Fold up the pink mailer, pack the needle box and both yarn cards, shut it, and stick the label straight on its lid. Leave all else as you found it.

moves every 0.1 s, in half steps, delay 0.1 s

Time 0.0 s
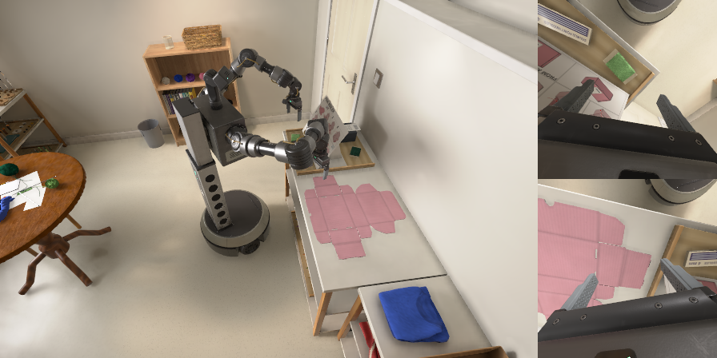C547 R552759497500600500448500586110e521681446 L526742612500600500448500586110e462651626

hold
R500496500 L500496500
R500488500e500488500 L500488500e500488500
R500474500e500474500 L500476500e500474500
R498462500e500462500 L498462500e500462500
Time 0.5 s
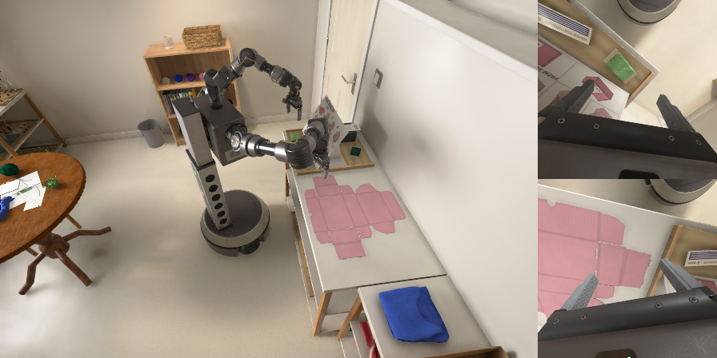C547 R552757497500600500448500586110e521680446 L527740612500600500448500586110e462651626

R498452500e500456500 L498454500e498456500
R500444500e498452500 L498444500e496450500
R500448502e500452500 L500448500e498452500
R500452502e500452500 L500450500e498454500
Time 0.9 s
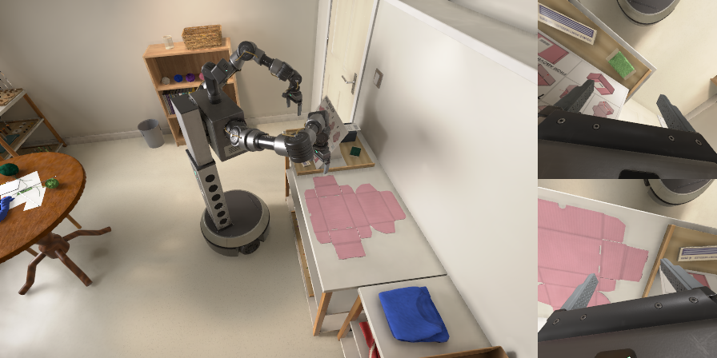C547 R552747497500600500449500586110e521671446 L526730612500600500448500586110e461642626

R500458500e500458500 L500458500e500458500
R500458500e500458500 L500460500e500458500
R498458500e500458500 L500458500e500458500
R498456500e500456500 L500456502e500456500
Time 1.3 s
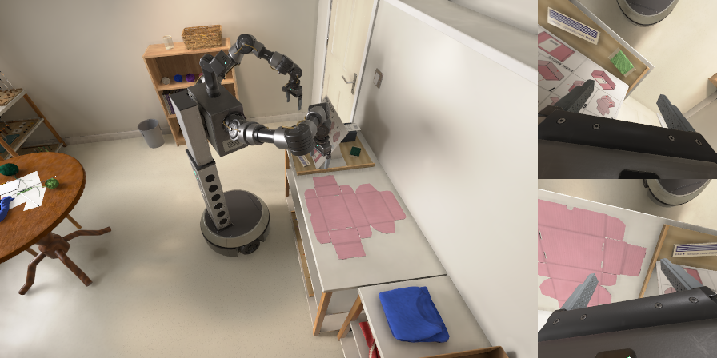C547 R552737497500600500448500586110e521662446 L527721611500600500448500586110e461632626

R500456500e500456500 L498456502e500456500
R500456502e500456500 L498456500e500456500
R500458502e500458500 L500458500e500458500
R500460500e500460500 L500460500e502460500
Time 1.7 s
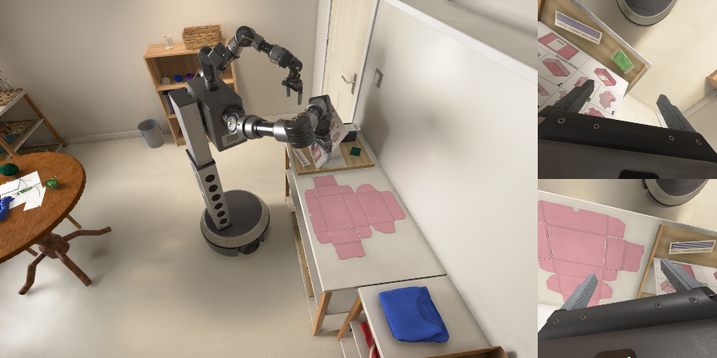C547 R552728497500600500448500586110e521653446 L526712611500600500448500586110e461623626

R500460500e500458500 L500460500e502458500
R498456500e500456500 L500456500e500456500
R498456500e500456500 L500456500e500456500
R500462500e502460500 L498462500e502458502
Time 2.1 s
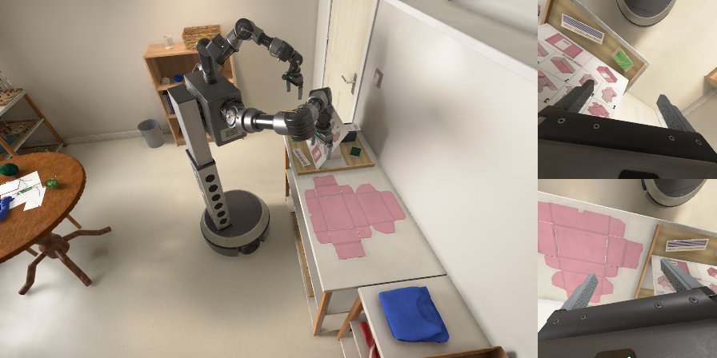C547 R552720497500600500448500586110e521644446 L527703612500600500448500586110e461614626

R500472500e502466500 L498474500e504466502
L500488502
R500496500
hold
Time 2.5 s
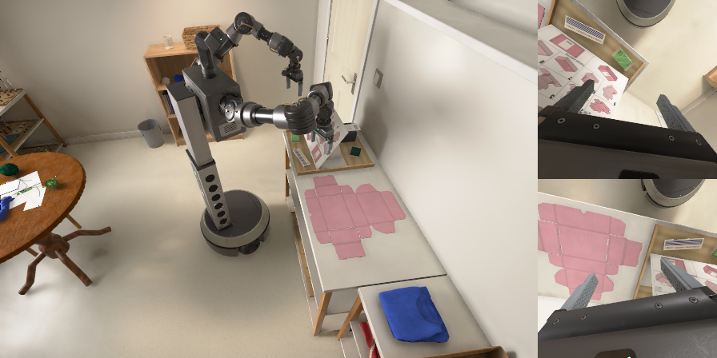C547 R552715497500600500448500586110e521638446 L526699612500600500448500586110e462608626

hold
hold
L498498500
B500500498
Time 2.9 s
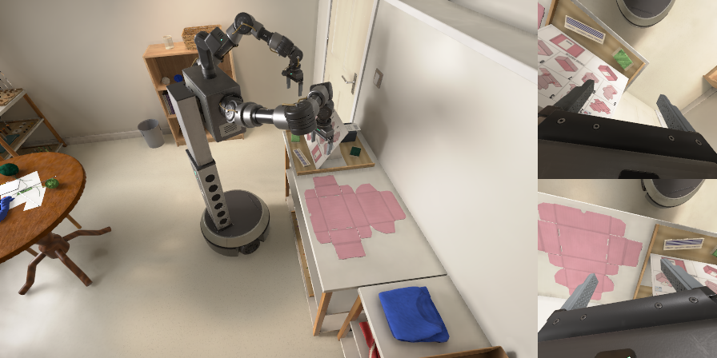C547 R552715497500600500448500586110e521638446 L526699612500600500448500586110e462608626

B500500494
B500500487
B500500480
B500500475
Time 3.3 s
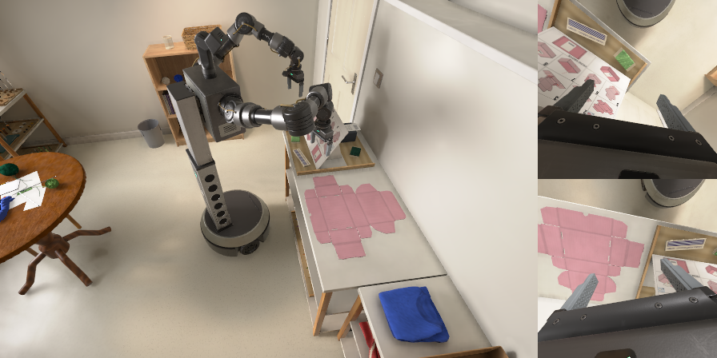C547 R551715493500600500451500587110e519638444 L528699609500600500451500587110e463608625

R498500498 L500498496 B500500470
B500500464
B500500458
B500500452
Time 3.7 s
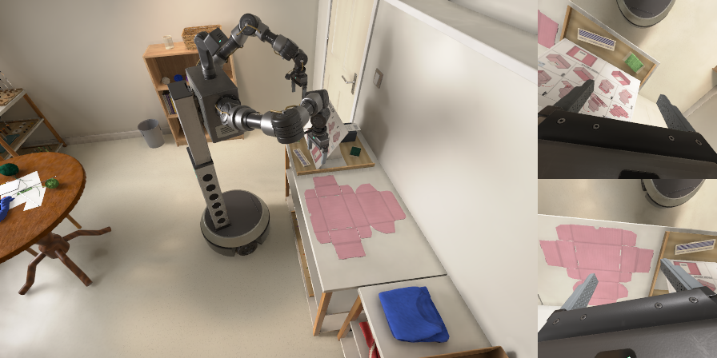C547 R544715479500600500460500591110e509638434 L533699596500600500460500591110e469608620

R498500498 B500500449
B500500444
B500500439
R498498500 B500500436
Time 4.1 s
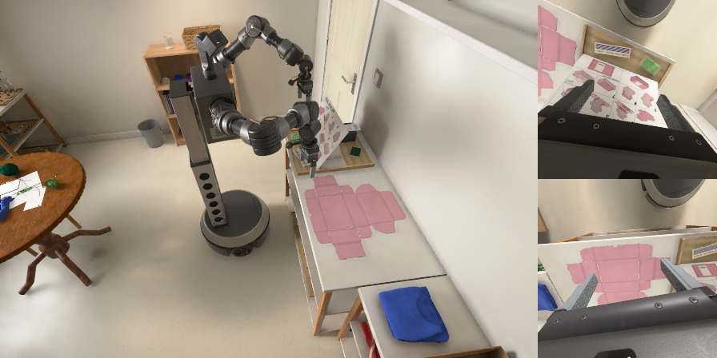C547 R530715457500600500475500597110e489638419 L538699575500600500475500597110e479608609

B500500432
R498498500 L498500500 B500500427
L498500498 B500500424
B500500422
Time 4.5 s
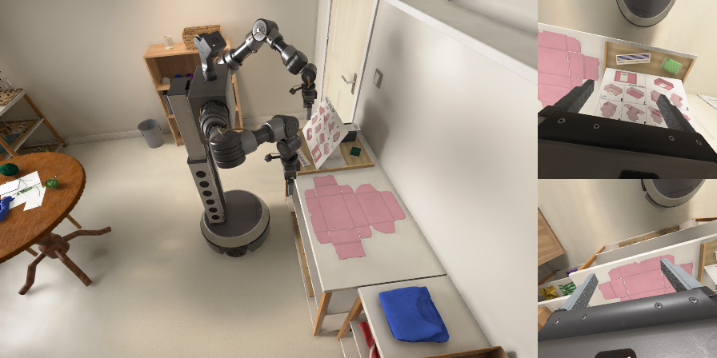C547 R506715433500600500496500600110e459638405 L539699546500600500496500600110e489608593

B500500421
B500500418
B500500417
B500500415
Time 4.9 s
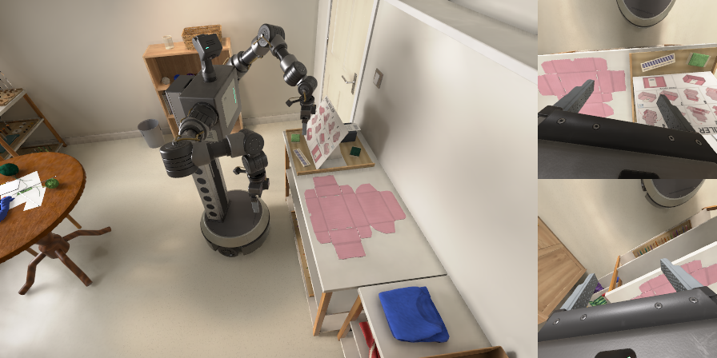C547 R474715413500600500521500598110e422638397 L534699514500600500521500598110e496608572

R498500500 B500500415
B500500414
B500500415
B500500415
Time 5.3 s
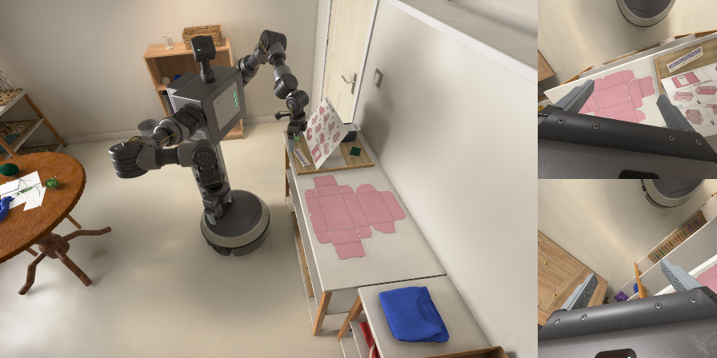C547 R435715400500600500545500589110e381638398 L519699483500600500545500589110e497608548

B500500416
B500500420
B500500422
B500500424
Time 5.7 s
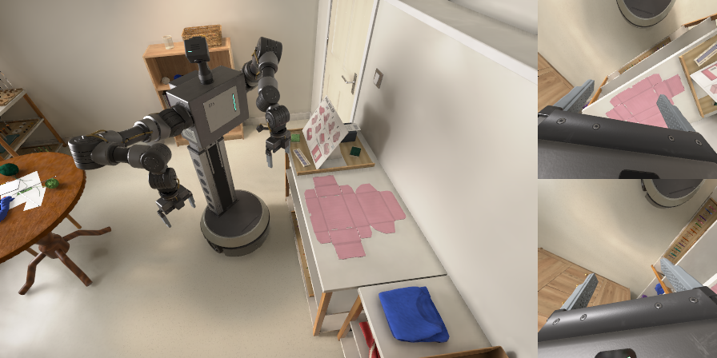C547 R400715397500600500564500577110e342638410 L500699460500600500564500577110e493608526

B500500426
B500500429
B500500434
B500500436
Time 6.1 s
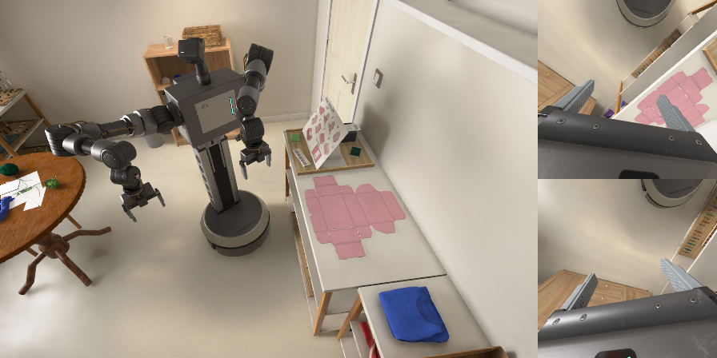C547 R362715404500600500581500559110e312638428 L474699439500600500581500559110e484608507

B500500441
R502498500 B500500446
B500500450
B500500456
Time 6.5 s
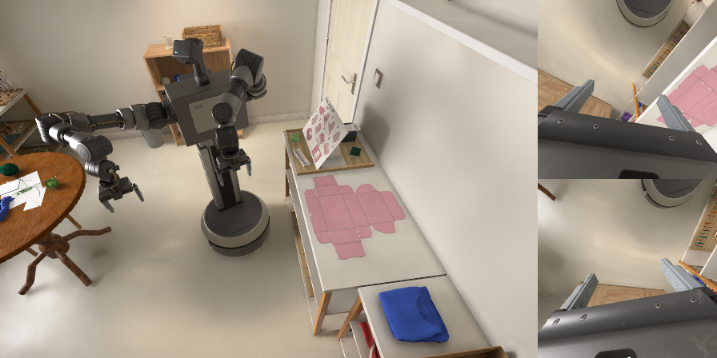C547 R336715414500600500590500544110e290638447 L453699429500600500590500544110e474608494

R502500500 L504500500 B500500462
B500500467
B500500472
R502498500 B500500478
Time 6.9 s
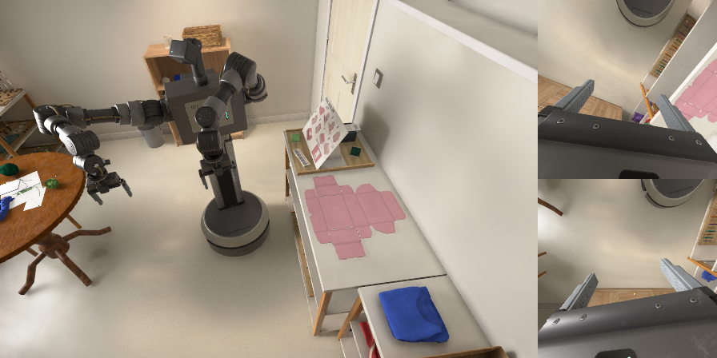C547 R321715423500600500594500533110e279638462 L439699425500600500594500533110e467608486

R502498500 B500500484
R504500498 L502498502 B500500491
R504500498 B500500496
L504500500
